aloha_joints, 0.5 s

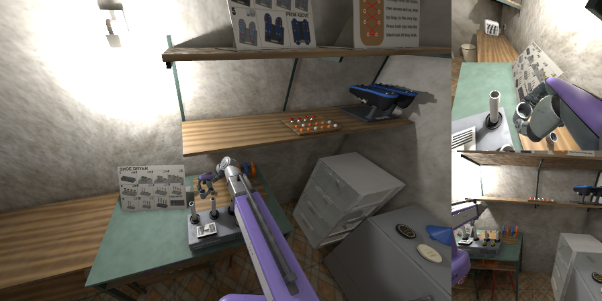R joints -18 91 69 39 -76 -40, 553 313 257, -31 18 -94, 49 87 0, 27, tips 15 24 122, 24 66 123, 6 66 123, -8 29 64, -17 31 57. Torso joints 708. Base. Camera 43 175 922, 80 2 -60, 3 -100 0
[-0.320, 1.592, 0.069, 0.687, -1.324, -0.695, 0.29, 0.015, 0.024, 0.122, 0.024, 0.066, 0.123, 0.006, 0.066, 0.123, -0.008, 0.029, 0.064, -0.017, 0.031, 0.057, 0.708, 0.000, 0.000, 0.000]

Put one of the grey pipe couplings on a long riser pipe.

[-0.425, 1.651, 0.045, 0.688, -1.346, -0.597, 0.13, 0.016, 0.037, 0.118, 0.023, 0.059, 0.121, 0.006, 0.060, 0.121, -0.008, 0.029, 0.063, -0.017, 0.031, 0.057, 0.708, 0.000, 0.000, 0.000]
